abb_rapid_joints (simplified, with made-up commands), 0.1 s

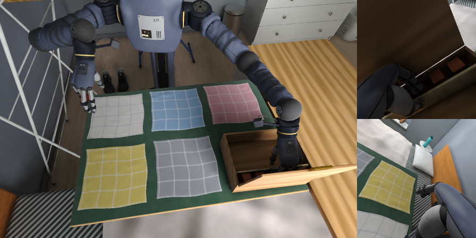R joints 91 35 -66 104 -118 98 -119, 569 -123 240, 0 0 -100, 100 0 0, 96, tips 15 -12 123, 24 105 124, 6 106 125, -10 40 70, -21 38 65. L joints 71 44 -38 43 52 -65 2, 711 538 101, 4 -1 -100, -97 -24 -3, 14, tips 15 -32 125, 24 -62 126, 7 -61 125, -10 -41 66, -21 -39 59. Torso joints 577. Base. Camera 1029 219 799, -57 -5 -82, -10 100 0
T_ROB_R: MoveAbsJ [91.1,34.9,-66.5,103.8,-118.0,97.5,-119.1], v10, fine, tool0;
T_ROB_R: g_MoveTo 96.0;
T_ROB_R: Set_thumb [15.1,-12.2,123.0];
T_ROB_R: Set_index [23.8,105.4,124.4];
T_ROB_R: Set_middle [5.9,106.3,125.3];
T_ROB_R: Set_ring [-9.9,39.8,70.4];
T_ROB_R: Set_little [-21.4,38.0,64.9];
T_ROB_L: MoveAbsJ [70.6,44.4,-37.9,42.9,51.9,-64.7,1.7], v10, fine, tool0;
T_ROB_L: g_MoveTo 14.2;
T_ROB_L: Set_thumb [14.8,-32.2,125.0];
T_ROB_L: Set_index [23.9,-61.5,125.8];
T_ROB_L: Set_middle [6.6,-61.3,125.4];
T_ROB_L: Set_ring [-9.8,-40.6,66.3];
T_ROB_L: Set_little [-21.5,-38.5,59.2];
Set_torso [577.3];
Set_base [0.0,0.0,0.0];

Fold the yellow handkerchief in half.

T_ROB_R: MoveAbsJ [91.1,34.9,-66.5,103.7,-118.0,97.5,-119.2], v10, fine, tool0;
T_ROB_R: Set_thumb [15.0,-9.6,123.5];
T_ROB_R: Set_index [23.9,100.9,124.8];
T_ROB_R: Set_middle [5.9,103.3,125.3];
T_ROB_R: Set_ring [-9.8,39.7,67.4];
T_ROB_R: Set_little [-21.2,38.8,61.6];
T_ROB_L: MoveAbsJ [70.6,44.5,-37.9,43.2,51.9,-64.9,1.8], v20, fine, tool0;
T_ROB_L: g_MoveTo 14.1;
T_ROB_L: Set_thumb [15.0,-32.3,125.0];
T_ROB_L: Set_index [23.9,-61.6,125.8];
T_ROB_L: Set_middle [6.7,-61.4,125.5];
T_ROB_L: Set_ring [-9.9,-40.6,66.5];
T_ROB_L: Set_little [-21.1,-38.7,59.5];
